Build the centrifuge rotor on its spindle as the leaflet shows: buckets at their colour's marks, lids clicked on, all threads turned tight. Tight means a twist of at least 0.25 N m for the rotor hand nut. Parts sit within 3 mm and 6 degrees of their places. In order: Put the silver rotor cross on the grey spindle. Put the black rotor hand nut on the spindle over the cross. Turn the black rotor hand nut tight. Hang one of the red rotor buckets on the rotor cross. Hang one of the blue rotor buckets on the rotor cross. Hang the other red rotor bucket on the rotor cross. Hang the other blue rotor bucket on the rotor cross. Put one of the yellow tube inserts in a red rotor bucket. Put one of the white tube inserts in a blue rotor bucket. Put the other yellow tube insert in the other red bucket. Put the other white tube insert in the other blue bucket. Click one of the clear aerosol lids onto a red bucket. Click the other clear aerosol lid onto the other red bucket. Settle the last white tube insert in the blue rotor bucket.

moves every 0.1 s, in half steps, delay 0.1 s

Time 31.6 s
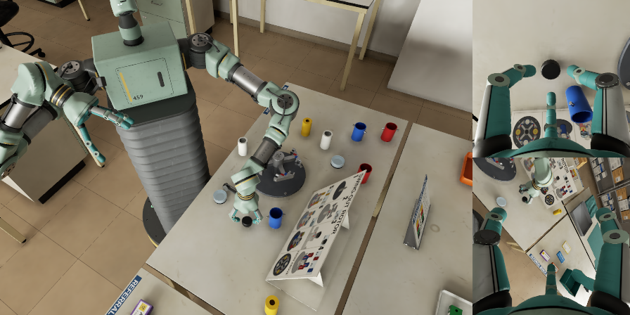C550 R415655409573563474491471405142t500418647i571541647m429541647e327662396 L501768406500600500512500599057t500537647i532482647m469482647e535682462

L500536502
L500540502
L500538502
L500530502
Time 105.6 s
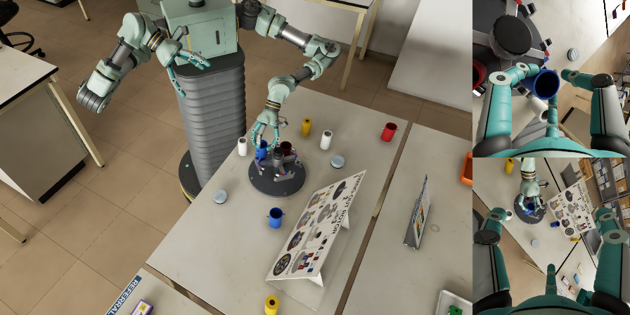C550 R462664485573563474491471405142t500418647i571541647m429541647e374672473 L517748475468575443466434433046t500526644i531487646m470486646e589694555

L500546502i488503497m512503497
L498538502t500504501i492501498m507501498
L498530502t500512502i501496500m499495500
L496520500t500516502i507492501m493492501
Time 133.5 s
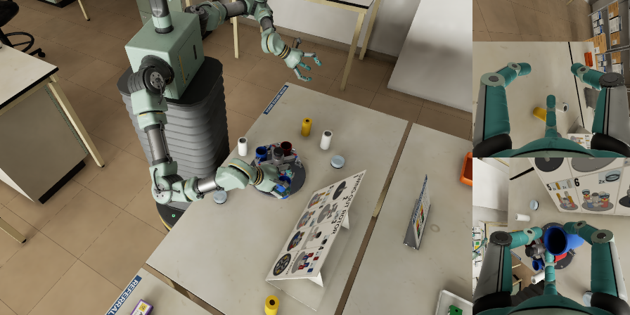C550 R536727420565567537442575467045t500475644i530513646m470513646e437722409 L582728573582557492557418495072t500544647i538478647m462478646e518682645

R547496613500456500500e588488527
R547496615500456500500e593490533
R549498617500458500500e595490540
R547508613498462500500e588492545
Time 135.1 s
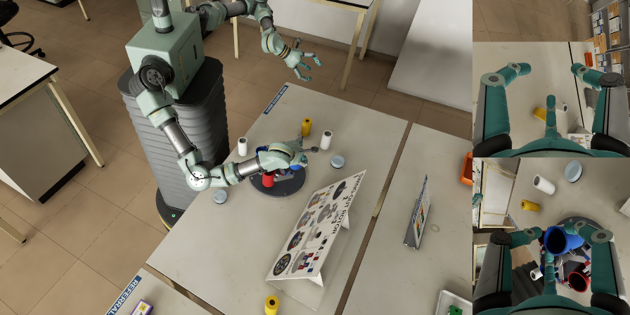C550 R552738458539567563464574443045t500475644i530513646m470513646e462721421 L582728573582557492557418495072t500544647i538478647m462478646e518682645

hold
R496496498
hold
hold
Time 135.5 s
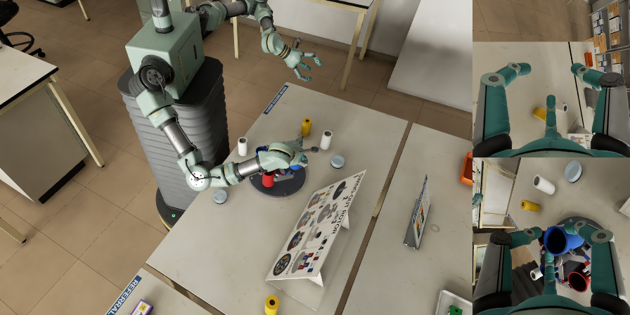C550 R552738458539567563464574443045t500475644i530513646m470513646e462721421 L582728573582557492557418495072t500544647i538478647m462478646e518682645

hold
hold
hold
hold
hold
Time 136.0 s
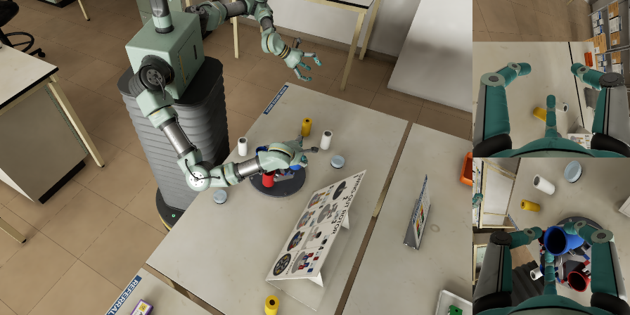C550 R552737458539567563464574443045t500475644i530513646m470513646e462721420 L582728573582557492557418495072t500544647i538478647m462478646e518682645

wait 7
R496500500500502500500
R496504500498506500500
R494508499
R494510499498506500500
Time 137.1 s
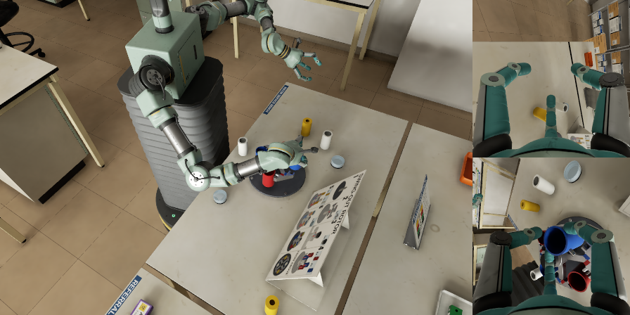C550 R552738458540568562464574443045t500475644i530513646m470513646e462722421 L582728573582557492557418495072t500544647i538478647m462478646e518682645

R496510500500504500500
R498508500
R498512502
R498516502
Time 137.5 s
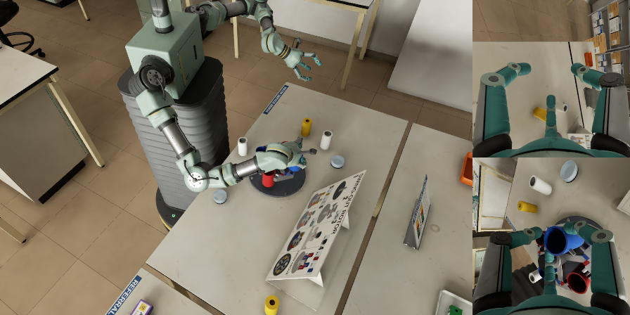C550 R552740458541568561462573444045t500475644i530513646m470513646e460723421 L582728573582557492557418495072t500544647i538478647m462478646e518682645

R496526500
R496532500e499518514
R496540500
R498544500
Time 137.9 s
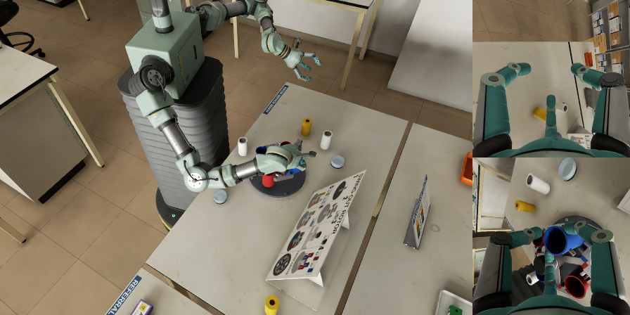C550 R552744458541568561462573444045t500475644i530513646m470513646e460725422 L582728573582557492557418495072t500544647i538478647m462478646e518682645

R498546500
R498546500i488497497m512497497
R498538502t500496501i493500498m507500498
R498530502t500487502i501505500m498505500
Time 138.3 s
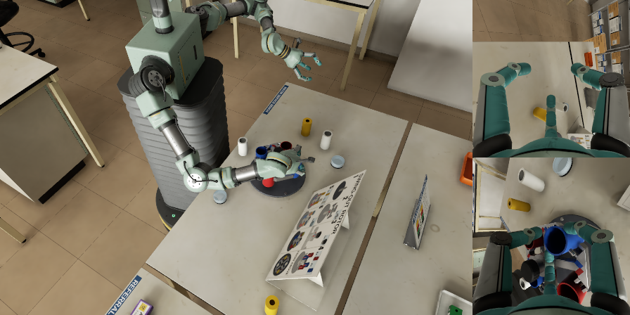C550 R552752458541568561462573444045t500475644i530513646m470513646e458728424 L582728573582557492557418495072t500544647i538478647m462478646e518682645

R498520502t500483503i507508501m493508501
R500510500t500486502i508508501m492508501
R502502500
R502496500i503502500
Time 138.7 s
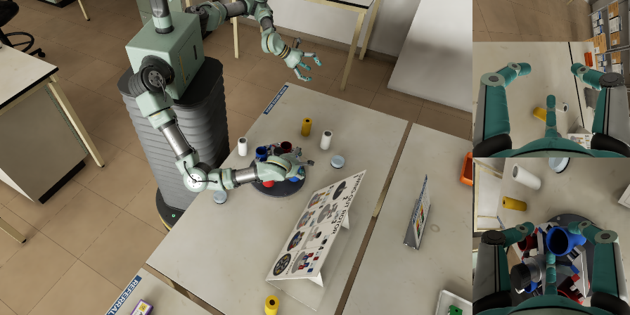C550 R552756458541568561462573444065t500459647i535520646m465519646e458730426 L582728573582557492557418495072t500544647i538478647m462478646e518682645

R502494502m496504500
R500492502m497504500
R500492502
hold
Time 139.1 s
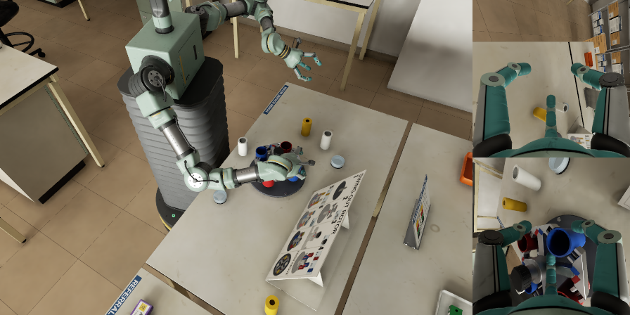C550 R553756458541568561462573444072t500456647i538522646m462522646e459729426 L582728573582557492557418495072t500544647i538478647m462478646e518682645

hold
Rm501499500
hold
hold
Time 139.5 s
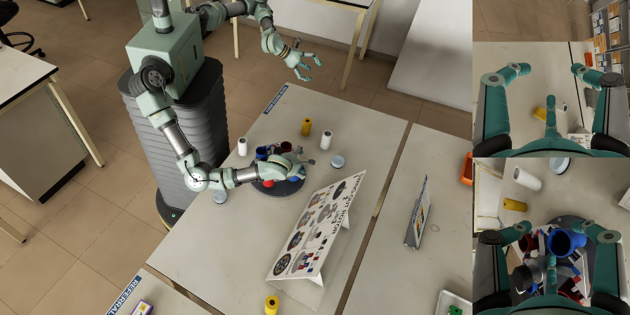C550 R553756458541568561462573444073t500456647i538522646m461523646e459729426 L582728573582557492557418495072t500544647i538478647m462478646e518682645

hold
hold
hold
hold
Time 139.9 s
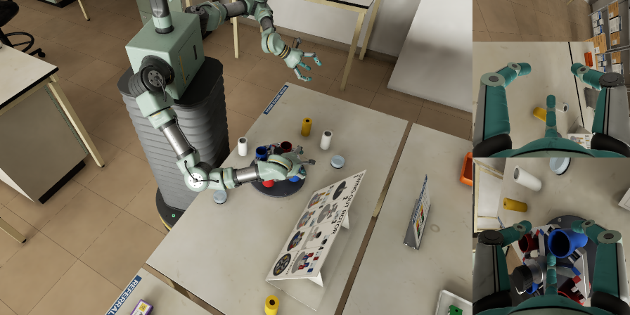C550 R553756458541568561462573444072t500456647i538522646m462523646e459729426 L582728573582557492557418495072t500544647i538478647m462478646e518682645

hold
hold
hold
R492482495 L495502487500502500500t500497500i498501500m502502500
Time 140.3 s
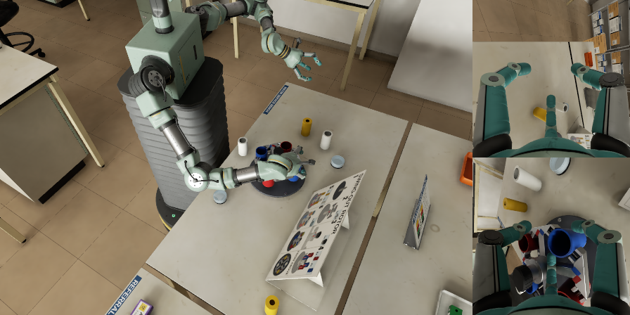C550 R553756458541568561462573444072t500456647i538522646m462523646e459729426 L582728573582557492557418495072t500544647i538478647m462478646e518682645

R487466485500502500500 L491510471500504500500t500495500i496503500m504503500
R470444455500508498500e477486472 L484522440500512500500t500495500e530516463
R451434423502518498500 L478534413500520502500t500496500i496503500m504502500
R432438395504530496500 L475542391500530502500i498501500
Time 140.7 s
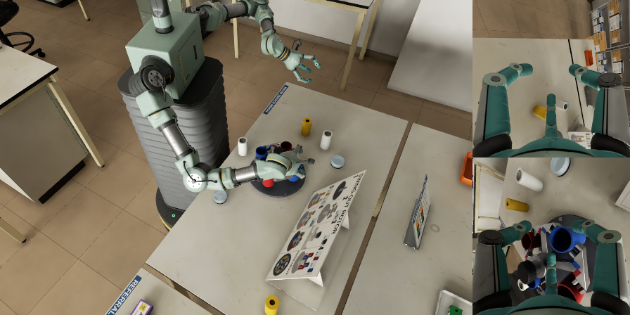C550 R550750454543568560461573445072t500456647i538522646m462523646e455727421 L580730567581558489557418492064t500539647i535480647m465480647e522684640

R420448377504542496500 L471546383502534502500t500494499i493504499m507504499
R415456369507550495500e385510460 L470548378502538502500t500498500i498501500m502501500
R415458367507558495500e384514474 L470548378502540502500t500501500
R415460367505562492500e387516485 L471548383500536502500t500502500m498499500
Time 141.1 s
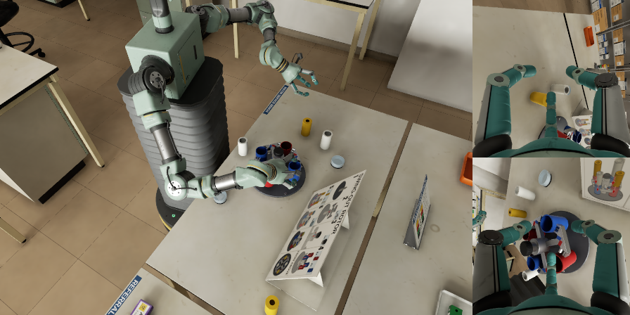C550 R540742437556566551452575455072t500456647i538522646m462523646e441728415 L577737550577559476556419482054t500535646i531482646m470483646e526689633

R415460367505566492500e390514493 L475546389500532502500
R415460369503564492500e400510498 L483550410500524502500
R417460369503562492500e411508503 L491548433500516502500
R418460371503558492500e423502502 L498540462
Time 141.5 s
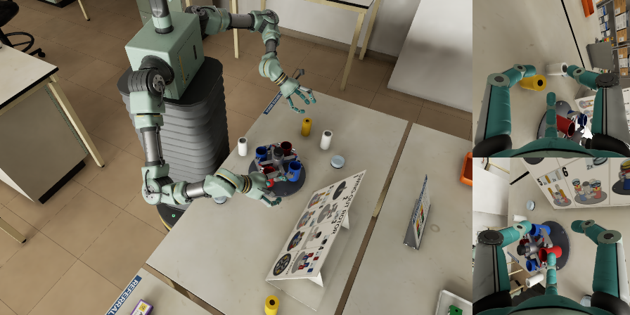C550 R525735411575561526442579480072t500456647i538522646m462523646e418730413 L572747529570560462552420471057t500537646i532482647m468482646e531696619

R422462378501552492500e438498502 L500528482
R430466393501540494500e452494497 L500516496
R444470412500528496500e466490495
R460478438500518498500e481490492
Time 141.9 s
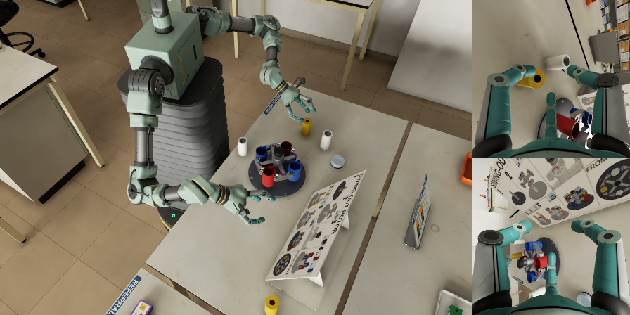C550 R514730393581558507442582495072t500456647i538522646m462523646e410730414 L572752526569560460552420470057t500537646i532482647m468482646e532698617

R476486461
R488492483
R494494495498502500500
hold
